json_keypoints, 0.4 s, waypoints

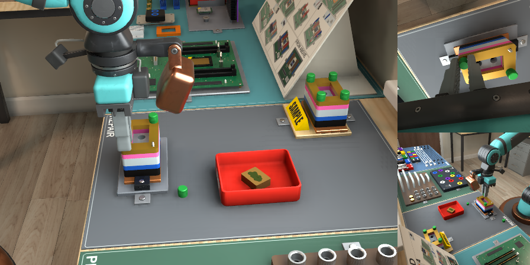R 508 225 82, -1 1 -100, -38 93 1, 14. Camera 851 -328 506, -31 78 -55, 94 35 -3
{"arm": {"points": [508.6, 223.8, 202.4, 514.4, 208.9, 82.2, 501.5, 240.2, 82.5]}}

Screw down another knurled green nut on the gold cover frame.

{"arm": {"points": [509.1, 224.4, 203.2, 503.6, 217.3, 83.1, 515.6, 233.3, 83.2]}}
